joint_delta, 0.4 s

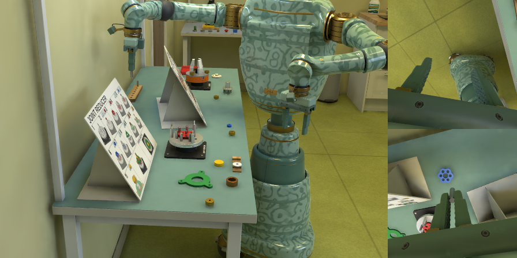R joints 104 52 -93 73 -129 116 -140, 550 -413 1094, 2 -6 -100, -86 -52 2, 9. L joints 87 48 -92 103 113 -99 76, 467 236 965, 0 0 -100, -17 -99 0, 66. Torso joints 368. Base. Camera 1863 736 1538, -78 -51 -37, -55 83 2

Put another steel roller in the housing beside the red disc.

R417414533581497443702491 L500500500500500500500500 B500500500
